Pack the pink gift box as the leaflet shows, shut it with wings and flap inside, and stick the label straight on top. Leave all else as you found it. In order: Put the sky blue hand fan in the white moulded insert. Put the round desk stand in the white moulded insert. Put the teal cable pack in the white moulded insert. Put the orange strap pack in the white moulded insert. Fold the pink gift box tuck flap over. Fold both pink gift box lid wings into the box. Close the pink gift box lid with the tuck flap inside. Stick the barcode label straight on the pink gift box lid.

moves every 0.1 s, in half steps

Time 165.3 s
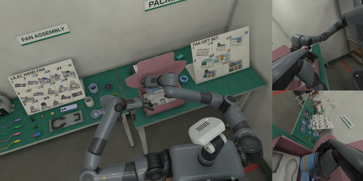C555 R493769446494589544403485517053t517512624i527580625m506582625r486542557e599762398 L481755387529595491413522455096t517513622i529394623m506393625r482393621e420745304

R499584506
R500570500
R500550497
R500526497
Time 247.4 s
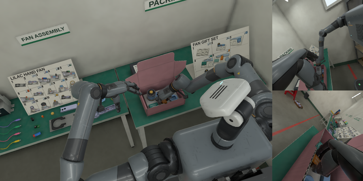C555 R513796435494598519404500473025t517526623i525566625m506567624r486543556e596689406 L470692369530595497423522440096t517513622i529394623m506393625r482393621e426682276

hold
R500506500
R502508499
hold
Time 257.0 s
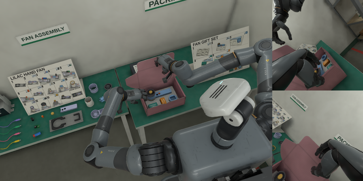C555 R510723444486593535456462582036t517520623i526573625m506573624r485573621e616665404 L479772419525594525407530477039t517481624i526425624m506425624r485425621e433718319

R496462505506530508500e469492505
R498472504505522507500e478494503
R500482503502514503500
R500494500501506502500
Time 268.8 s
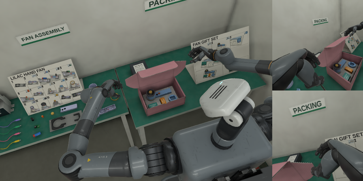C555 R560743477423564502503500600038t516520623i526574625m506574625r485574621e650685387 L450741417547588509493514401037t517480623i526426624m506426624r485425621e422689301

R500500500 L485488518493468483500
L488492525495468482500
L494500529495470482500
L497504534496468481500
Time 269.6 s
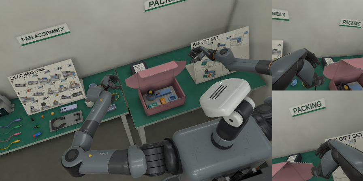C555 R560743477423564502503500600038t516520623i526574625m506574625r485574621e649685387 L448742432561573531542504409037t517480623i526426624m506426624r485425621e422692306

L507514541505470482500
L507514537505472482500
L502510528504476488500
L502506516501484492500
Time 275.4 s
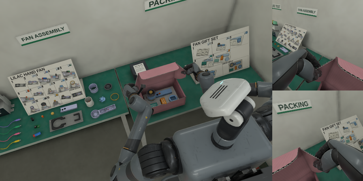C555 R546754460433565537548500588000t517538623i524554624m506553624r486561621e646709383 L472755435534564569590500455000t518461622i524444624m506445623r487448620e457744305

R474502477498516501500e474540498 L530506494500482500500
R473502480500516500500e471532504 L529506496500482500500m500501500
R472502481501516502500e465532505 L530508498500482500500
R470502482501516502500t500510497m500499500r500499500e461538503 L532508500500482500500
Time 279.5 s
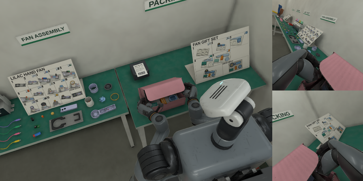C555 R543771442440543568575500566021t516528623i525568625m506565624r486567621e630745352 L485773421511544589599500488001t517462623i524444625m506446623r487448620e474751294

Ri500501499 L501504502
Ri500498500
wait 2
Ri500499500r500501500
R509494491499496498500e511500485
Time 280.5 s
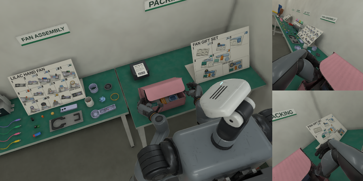C555 R549766437437551558567498574039t516520624i526574625m506575624r485575621e636745343 L485773421511544589599500488001t517462622i524444625m506446623r487448620e474751294

R532474504489472481500t500482500i502517500m500517500r499515501
R528474505489470481500t500482500i502517500m500517500r498517500
R526472506488472479500t501483500i502516500m500516500r498517499
R521472505489472478500r499512499
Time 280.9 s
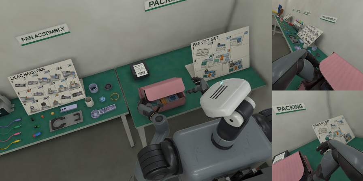C555 R555761437435565539549496587083t517497624i528597625m506596625r483595621e648735347 L485773421511544589599500488001t517462622i524444625m506446623r487448620e474751294

R516472506491472477500e547436545
R507470507496472476500m500502500e539436548
R500470507500472476500e525444546
R489472508504474475500e511458544
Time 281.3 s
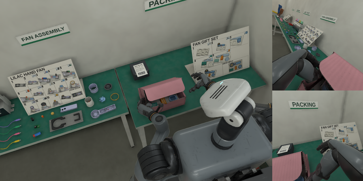C555 R556755437441577525529490595089t517494624i528599625m506599624r483599621e656722357 L485773421511544589599500488001t517462622i524444625m506446623r487448620e474751294

R477472506512476475500e499470544
R467472506516476474500e490482541
R460474509518478477500e479494539
R454474508518480477500
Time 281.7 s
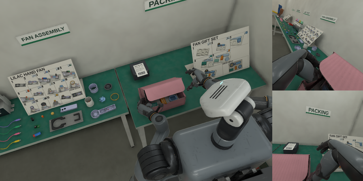C555 R549749439452584526509475596089t517494624i528599625m506599624r483599621e654718366 L485773421511544589599500488001t517462622i524444625m506446623r487448620e474751294

R450476506517480476500
R447480505513480476500
R444488508504480475500
R446494506493484473500
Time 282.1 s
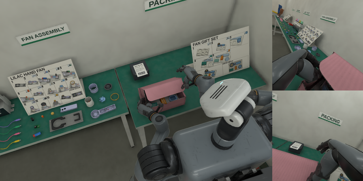C555 R538746440465590526489469594089t517494624i528599625m506599624r483599621e646718376 L485773421511544589599500488001t517462622i524444625m506446623r487448620e474751294

R451500503486486476500e448480561
R454504501481488477500
R460508502478490479500
R462510502476492480500
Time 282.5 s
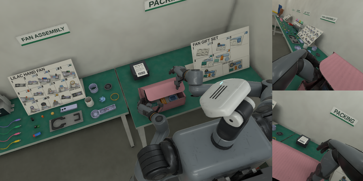C555 R529747439480597510478486596089t517494624i528599625m506599624r483599621e634715388 L485773421511544589599500488001t517462622i524444625m506446623r487448620e474751294

R464510501476494480500
R464510501476494480500
R464510501477494482500
R464510501477494482500
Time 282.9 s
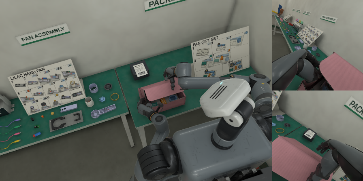C555 R521750439494599492473506596089t517494624i528599625m506599624r483599621e621712396 L485773421511544589599500488001t517462622i524444625m506446623r487448620e474751294

R464512501477494482500
R467510501478494483500
R472508502482496485500
R483504500490498490500
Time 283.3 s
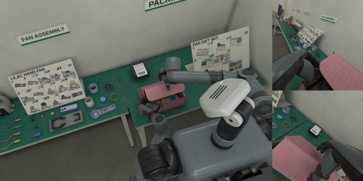C555 R515752438507597477471524593089t517494624i528599625m506599624r483599621e608709400 L485773421511544589599500488001t517462622i524444625m506446623r487448620e474751294

R493502500
hold
hold
L501500502500500500500
hold
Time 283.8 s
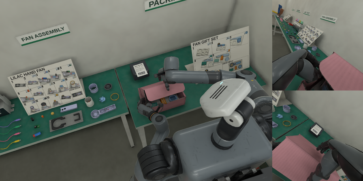C555 R514752438508597477471524593089t517494624i528599625m506599624r483599621e606709400 L485773421511544589599500488001t517462622i524444625m506446623r487448620e474751294

hold
hold
R502502499t500502500i500498500m500498500r500497500 Lt501492497i499506498m500501500
R502504499t500505500i500495500m500495500r501494500 Lt500497499i500503499
R503508498501498502500m500495500r501494500 Lt500501500i500499500m500499500
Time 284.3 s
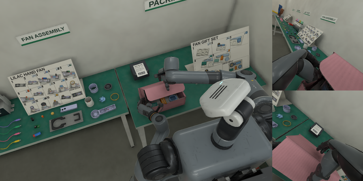C555 R515752438508597477471524593084t517497624i528596625m506597624r483596621e606709400 L485773421511543589599500488001t517462622i524443625m506446623r487448620e474751294

R503510498t499504500i500496500m500495500 Lt500501500i500499500r500499500
R505510497502500503500t500503500m500499500 Lt500502500i500498500m500497500r500497500
R503510498504500502500t500512501i500494501m500496500r500497500 L500500497t500502500i500498500m500497500r500496500
R502508496507500503500t500504500i500501500m500496500 L496492481t500505500i500496499m500494500r499494500
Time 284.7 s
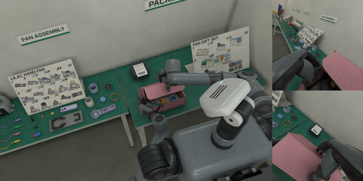C555 R515754437506598479470522593073t517503624i528592625m506593624r483592621e608710399 L485773421511544589599500488006t517464623i525440625m506443623r487445620e474751293

R500508497507500503500t500505500i500497500m500498500r500496500 L492482461t500503500m500496500r499494500
R500510497510500503500t500502500i500497500 L479474449t500508501i501492500m500492501r499490501
R500510497515500504500t500504500i500494500m500498500r500496500 L461472442t500514501i501488501m500487502r499490501
R500508497516500506500t500504500m500497500r500496500 L446472440t500518501i501485501m500484501r499486501e461468434
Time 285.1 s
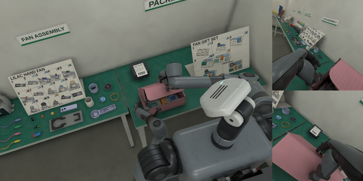C555 R515756437503599487470513594068t517506624i528590625m506591624r484588621e610712398 L481768411511544589599500488024t517473623i525432625m506434624r486435621e471748283

R502508499516500506500t500504500 L436470440t500518500i502484500m500484500r499484500e473464426
R502510499515500504500t500505500i500496500m500497500r500497500 L434470441t500518500i502483500m500482500r498480500e498466421
R500510497515500504500i500496500m500497500 L438472443t500518500i502483500m500481500r498483501e518470421
R502510496516500506500t500505500i500496500m500497500r500497500 L451478454t500518500i502483500m500481500r498483499e516476440
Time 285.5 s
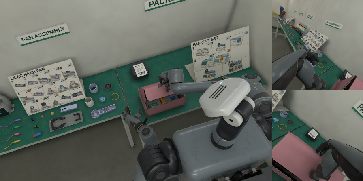C555 R515757437500600499469501595062t517509624i527587625m506587624r484584621e613714397 L467762398512544589599499487070t517497624i528410625m506411625r484412622e469741266

R502512496519500506500i500495500m500497500r500497500 L465484468t500516498i501487499m500482500r498482499e516484460
R500512497522500507500t501504500i500495500m500497500 L482492485t500510498i501491498r499488499e512492479
R500514497522500507500t501505500i500495500m500497500r500497500 L493498497500500500500r499493500e507498493
R502516496523500508500i500496500m500497500r500497500 Lr500497500
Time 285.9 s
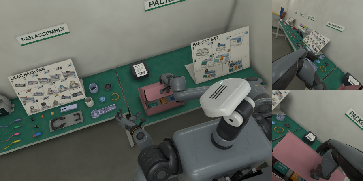C555 R515759437495599514470485594055t517512624i527583625m506584624r484581621e616717394 L462760393512544589599500487096t517512622i529398625m506393625r482395621e471738261

R503520493526500509500t501505500i500496500m500497500r500497500 Li500496499
R502526489529502509500t500505500i500496500m500497500r500497500 Lr500499500
R506532484529502509500i500496500m500497500r500497500
R506536481529500509500t501505500i500496500m500497500r500499500
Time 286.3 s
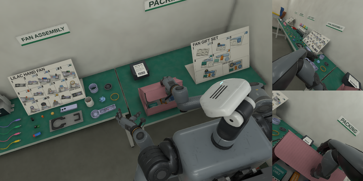C555 R516763435489593534472464589049t516515624i527580625m506581625r485578621e619722390 L462760393512544589599500487096t517513622i529394624m506393625r482393621e471739261

R506536481526500509500i500496500m500497500e509522481
R506534484522500507500t501506499i500496499
R504528488516500506500i500495499m500497499 L500500500
R503518493510500503500t501504500i500496500m500497500
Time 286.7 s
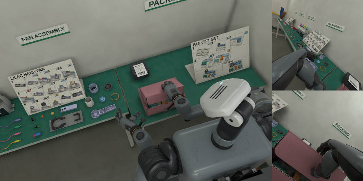C555 R517769432484586549474449582047t517516624i527579624m506580625r485578621e620726386 L462760393512544589599500487096t517513622i529394623m506393625r482393621e471739261

R500508497t501503500i500497500m500498500
Rt501502500i500498500
Rt500501500
Rm500499500
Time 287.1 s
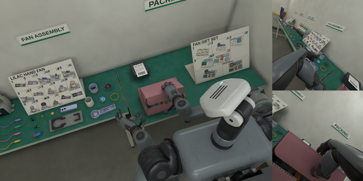C555 R517770432484585550474447581048t516515624i527579625m506579625r485578621e620727386 L462760393512544589599500487096t517513622i529394623m506393625r482393621e471739261

Rt501501500i500498500
hold
Rt501501500i500499500 L498500501
hold
hold
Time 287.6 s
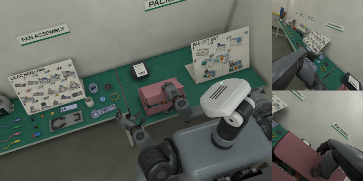C555 R517770432484585550474447581049t517515624i527580625m506580625r485578621e620727386 L462760393512544589599500487096t517513622i529394623m506393625r482393621e471739261

hold
R502512499504500502500t500501500i500499500m500499500
R501518494510500503500t500501500i500501500m500500501
R501518492t500499500m500501500r500501500
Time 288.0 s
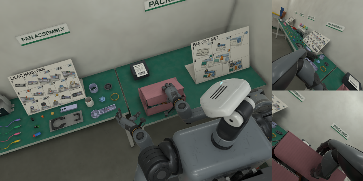C555 R517772431483583553475444579050t516514624i527581625m506580625r485578621e620728385 L462760393512544589599500487096t517513622i529394623m506393625r482393621e471739261

R503516493498500501500t500498500i500502500m500502500r500502500
R503510493485500496500t500498500i500502500m500502499r500503500
R503506490474500491500t501500500i500501500m500500499r500501500
R503506490473500490500t501495500i500505500m500505500r499507500
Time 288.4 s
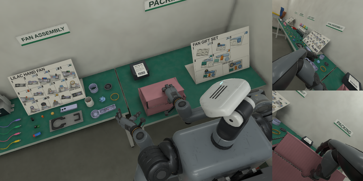C555 R518774429486589543473455585056t517512624i527584625m506584625r484581621e621728385 L462760394512544589599500487096t517513622i529394623m506393625r482393621e471739261

R502508489474500491500t500492500i501509500m500509500r499511500e499490508
R503508490477500492500i501509500m500508500r499509500
R503512490480500492500t500497500i500504500m500504500r500503500
R503516493484500494500t500497500i500503500m500503500r500501500
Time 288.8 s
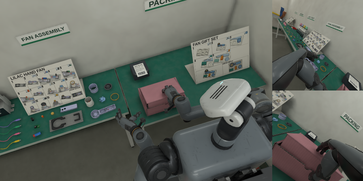C555 R519776426491596528471471591073t517504624i528593625m506594625r484590621e620727386 L462760393512544589599500487096t517513622i529394623m506393625r482393621e471739261

R501518494486500498500t500498500m500501500
R502520496492500499500m500499500
R502520496i500499500
R500520497497500500500i500498500m500497500
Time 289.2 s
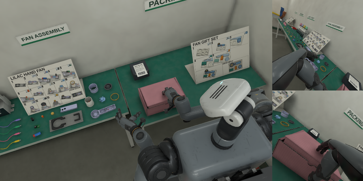C555 R519780425492597523470475592076t516502624i528594625m506596624r483591621e620727385 L462760393512544589599500487096t517513622i529394623m506393625r482393621e471739261

R500518497i500497500m500496500
R502516499m500495500
R502516499m500495500
R500514500m500495501
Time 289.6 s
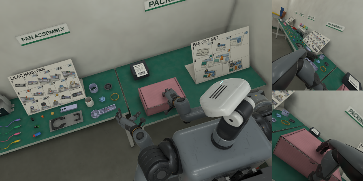C555 R519783425492597523470476592074t516502624i528592625m506594624r483591621e620728384 L462760393512544589599500487096t517513622i529394623m506393625r482393621e471739261

R500512500m500495501
Ri500499500m500495501
Rm500495500
Ri500499500
hold
R500496497m500496500e499494506
